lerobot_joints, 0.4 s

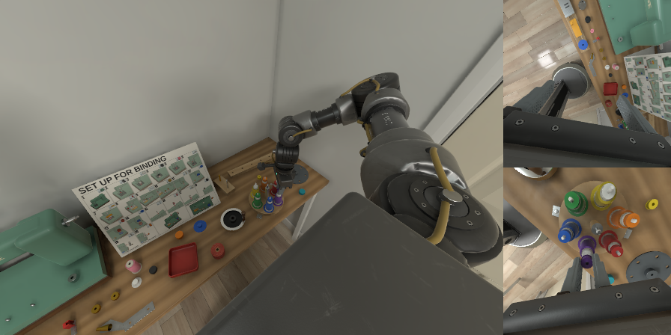R joints 88 63 -121 111 -60 -11 -104, 401 -437 113, 0 0 -100, 86 -51 0, 19. L joints 150 40 -122 131 -69 39 -133, 380 280 482, 0 0 -100, 78 -62 0, 110. Torso joints 813. Base. Camera 112 -50 748, 53 -43 -73, -63 -78 0
{"right_j1.pos": 88.5, "right_j2.pos": 63.0, "right_j3.pos": -120.6, "right_j4.pos": 110.9, "right_j5.pos": -59.9, "right_j6.pos": -11.3, "right_j7.pos": -104.2, "right_grip.pos": 17, "left_j1.pos": 150.3, "left_j2.pos": 40.4, "left_j3.pos": -122.4, "left_j4.pos": 131.3, "left_j5.pos": -68.7, "left_j6.pos": 39.4, "left_j7.pos": -133.0, "left_grip.pos": 100, "t1.pos": 812.9, "forward.pos": 0.0, "left.pos": 0.0, "turn_left.pos": 0.0}

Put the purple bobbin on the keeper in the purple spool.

{"right_j1.pos": 86.8, "right_j2.pos": 62.4, "right_j3.pos": -120.8, "right_j4.pos": 109.6, "right_j5.pos": -58.3, "right_j6.pos": -11.9, "right_j7.pos": -105.1, "right_grip.pos": 9, "left_j1.pos": 150.3, "left_j2.pos": 40.4, "left_j3.pos": -122.4, "left_j4.pos": 131.3, "left_j5.pos": -68.7, "left_j6.pos": 39.4, "left_j7.pos": -133.0, "left_grip.pos": 100, "t1.pos": 812.8, "forward.pos": 0.0, "left.pos": 0.0, "turn_left.pos": 0.0}
